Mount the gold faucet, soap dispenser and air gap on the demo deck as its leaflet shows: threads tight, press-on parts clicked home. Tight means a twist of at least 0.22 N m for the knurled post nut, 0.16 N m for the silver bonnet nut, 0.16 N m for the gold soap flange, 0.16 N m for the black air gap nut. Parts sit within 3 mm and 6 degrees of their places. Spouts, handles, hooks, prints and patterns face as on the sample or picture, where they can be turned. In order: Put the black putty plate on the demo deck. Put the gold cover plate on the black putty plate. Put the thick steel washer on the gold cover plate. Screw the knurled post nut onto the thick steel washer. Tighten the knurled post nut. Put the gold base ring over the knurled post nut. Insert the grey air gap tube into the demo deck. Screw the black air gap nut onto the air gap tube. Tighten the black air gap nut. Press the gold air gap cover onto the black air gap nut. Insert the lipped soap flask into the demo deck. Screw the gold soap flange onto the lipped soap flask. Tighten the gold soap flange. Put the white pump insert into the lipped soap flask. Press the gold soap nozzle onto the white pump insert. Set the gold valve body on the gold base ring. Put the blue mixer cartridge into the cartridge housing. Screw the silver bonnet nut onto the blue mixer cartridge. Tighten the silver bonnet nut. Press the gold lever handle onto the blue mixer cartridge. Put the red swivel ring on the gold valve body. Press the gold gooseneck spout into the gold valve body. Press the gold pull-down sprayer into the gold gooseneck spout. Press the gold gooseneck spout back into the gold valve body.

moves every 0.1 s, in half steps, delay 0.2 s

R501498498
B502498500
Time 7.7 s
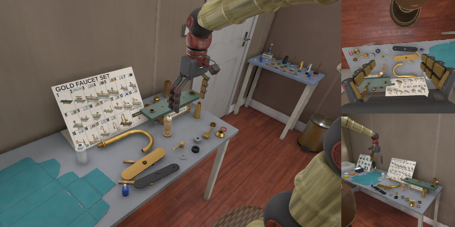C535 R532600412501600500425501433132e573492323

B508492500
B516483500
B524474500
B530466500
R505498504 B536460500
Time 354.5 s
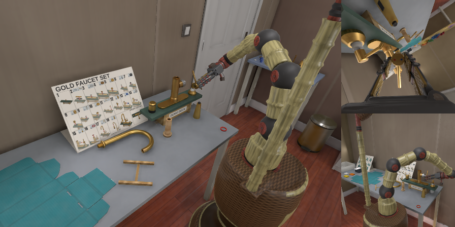C535 R564647551429539442545463419039e625563500

R480494533515482536500
R471498523513484534500
R462502515510486532500
R458502507510488526500
R462502499508490522500
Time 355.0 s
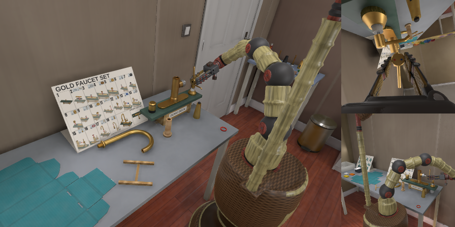C535 R559646558429527435563486424039e621576511

R473500495506494515500
R483500496504496511500
R493498496
hold
hold
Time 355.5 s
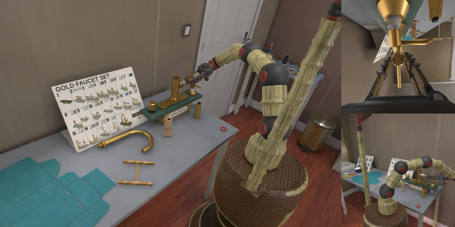C535 R552648558430521432569498428039e617581514

hold
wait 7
R498496496
R497496495
hold
hold
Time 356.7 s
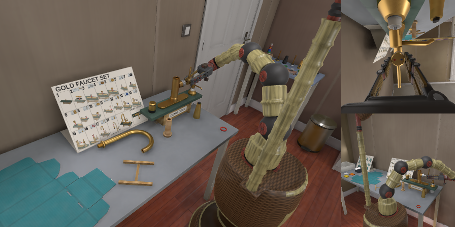C535 R552648558430521432569498428039e617581514

hold
R496496492
R490496487
R486496483
R484496484
R484496482
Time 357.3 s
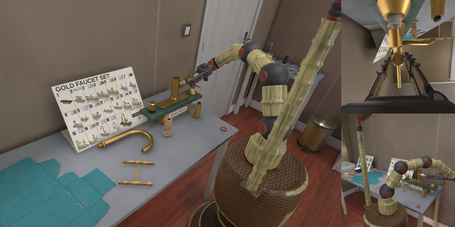C535 R550648556429521432569498428039e617580513

R483496480
R483496480
R487496484
R490496487
R489496488
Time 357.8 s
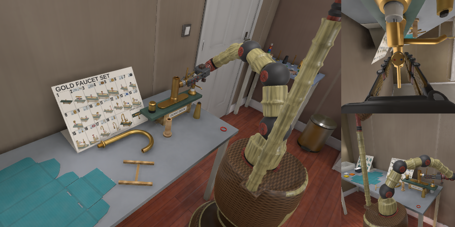C535 R546647553430521432569498428039e615578511

R489496488
hold
hold
R494496492500500500500
R498496496
R501496498
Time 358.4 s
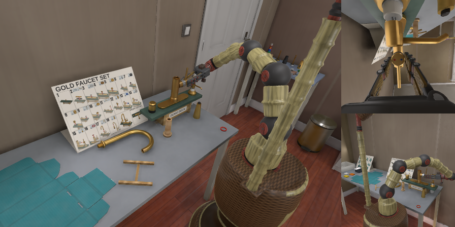C535 R546647553429522433568498427039e615577510

R503496500
R503496500
hold
hold
R503496500500498500515
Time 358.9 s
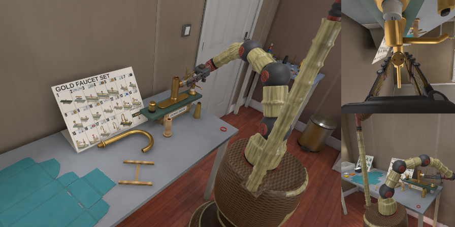C535 R546647553429522433568498427039e615577510

hold
hold
hold
hold
hold
hold
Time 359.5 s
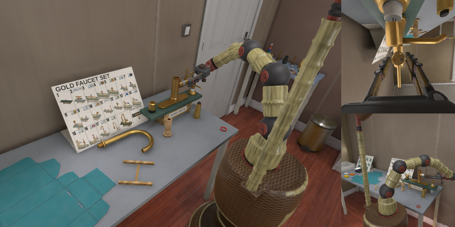C535 R547647553429522433568498427054e615578511

hold
hold
R509494505
R520492514500500500503
R535488527501502498503
R547488528504502495503
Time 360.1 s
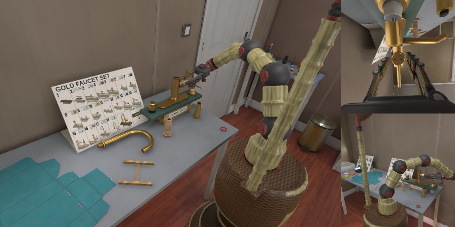C535 R549647555429522433568498427054e616578512

R554490511509500489503
R552498484514500483503
R550506456521502478500
R550514437526502472500
R549520429527502468500
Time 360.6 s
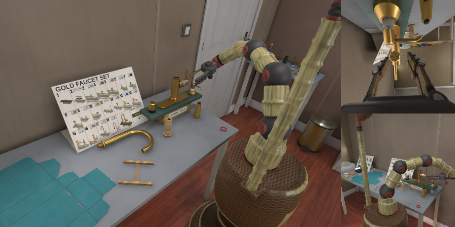C535 R560646556431532435567497426057e622571507

R550526427527502468500
R553534430527502468500
R555538434527502465500
R558544439527502465500
R560550443525502466500
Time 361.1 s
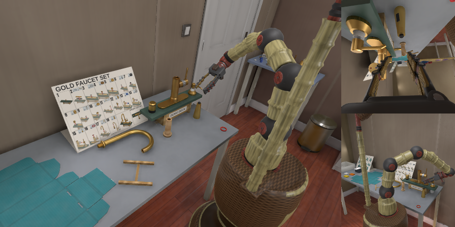C535 R575655537443566450564497423057e626553483

R563558446525502466500
R561560449524502465500
R559560450527504465500
R558560452527504465500
R559560450525504466500
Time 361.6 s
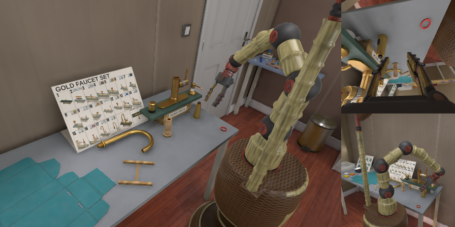C535 R588668525462586466561496421057e628546462

R558560452525504466500
R557558454526504469500
R551554457524504471500
R545546465522504474500
R534536471516504477500
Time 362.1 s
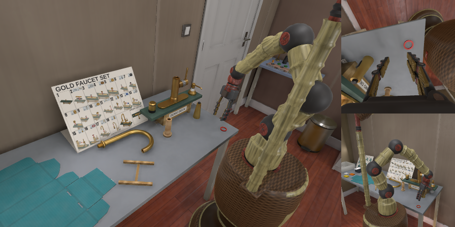C535 R604685512490599490557498418057e629544445

R522524482510502485500
R515514489506500492500
R507506495503500497500
hold
hold
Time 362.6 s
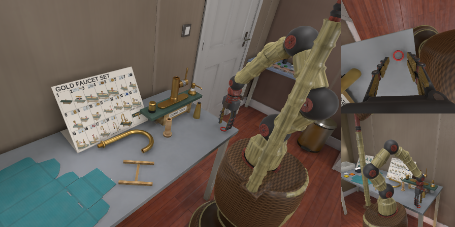C535 R609691508501600500556499417057e629544441

hold
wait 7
R504498501
hold
hold
hold
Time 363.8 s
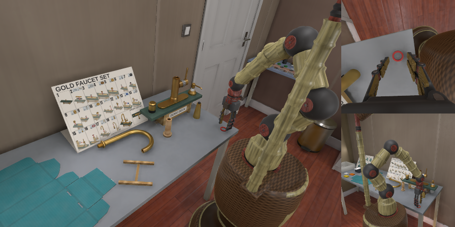C535 R610691508501600499555499417057e629544441

R501504498e494494516
R503514500e492496522
R502522501e490504525
R503528500501500498477e492512522
R503520500e494510516
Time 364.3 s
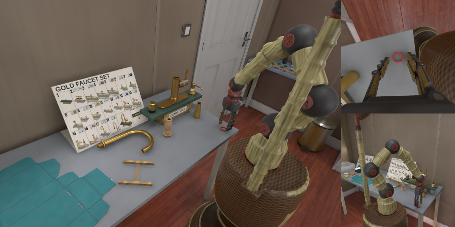C535 R610694508501600499555498417057e628544445

R503514497
hold
hold
R503502497500500500485
hold
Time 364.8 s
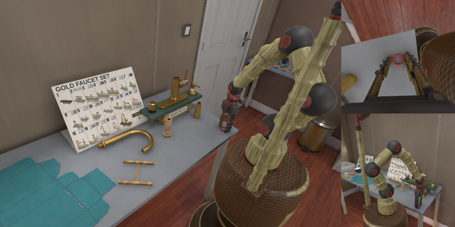C535 R610698508502600500555499417040e627545447

hold
hold
hold
hold
hold
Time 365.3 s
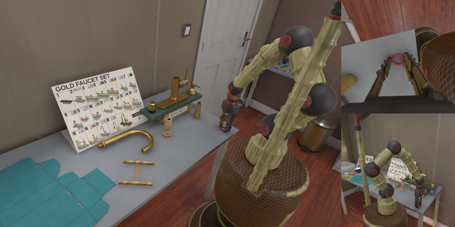C535 R610698508502600500555500417039e627545447

hold
R501490498
R500476497
R490450502
R478430505
R453418516
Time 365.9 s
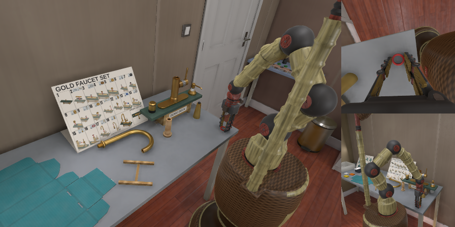C535 R609693509502600501555500417039e628544444

R432420522497500500500
R420424527
R417426528
R419424526500498503500
R421422526500498503500
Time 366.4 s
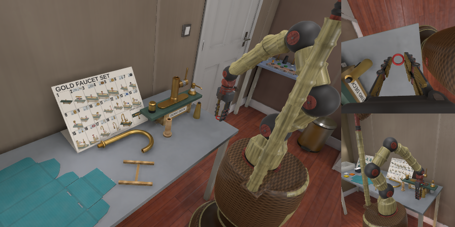C535 R595676514503600500555498417039e627539441

R424418526
R424418526
R424420526
R424422526
R421424526
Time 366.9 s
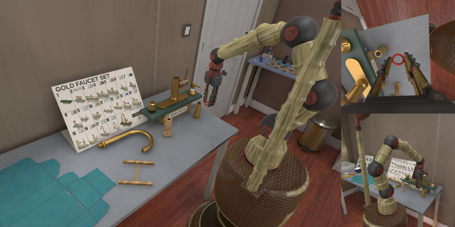C535 R573654522502600500556499417039e623536444

R421424526
R424422526500498503500
R427420525
R426418524
R427422522500498500500
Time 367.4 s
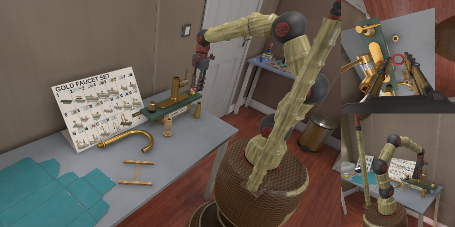C535 R554637528502600500556499417039e615535450

R427438522
R428462521
R436490517502498501500
R449512512
R468520507
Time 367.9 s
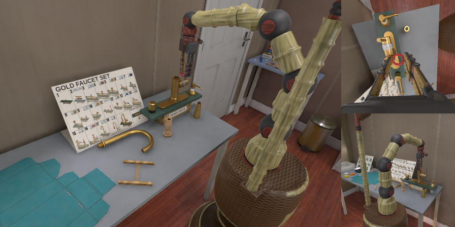C535 R535622534503600500557499418039e604537458

R483514504
R496504502
hold
hold
R503498500
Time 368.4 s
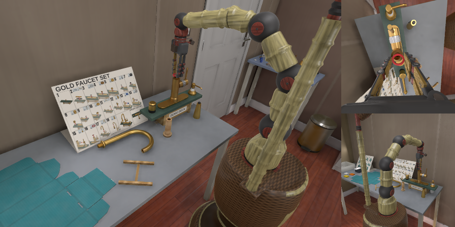C535 R528626536502600501558500418039e600539461

hold
hold
hold
hold
hold
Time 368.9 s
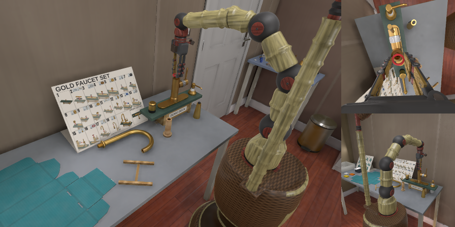C535 R528626536502600501558500418039e600539461

hold
hold
R504496501
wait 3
R505502504
R506506508
R506510508501500498500
R505510507
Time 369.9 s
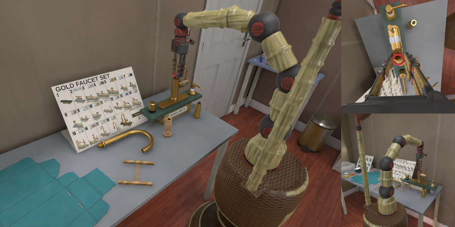C535 R529627537502600501558500418039e600539461

R505510504
R504510501
R503508500
R503508500
hold
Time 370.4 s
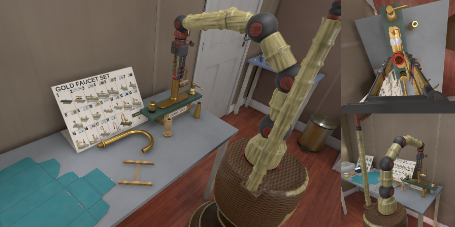C535 R529629538503600502558500418039e600540462

hold
hold
R504498501500500500515
hold
hold
hold
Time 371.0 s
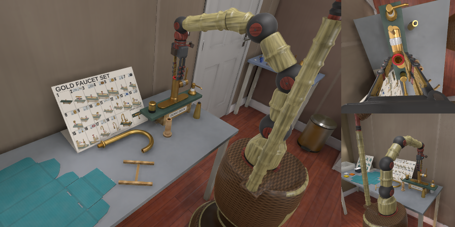C535 R529630537503600501558500418039e599540462

hold
hold
hold
hold
hold
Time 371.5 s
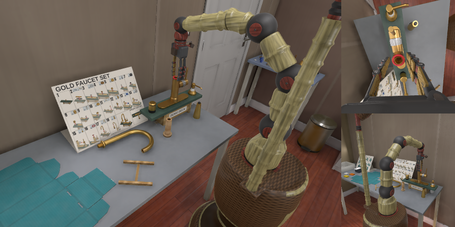C535 R529631538503600501558500418054e600540462

R503484500
R501470498500500500490
R497454495
R490450487499498502500
R479464472497498503500
R465490458495498506500
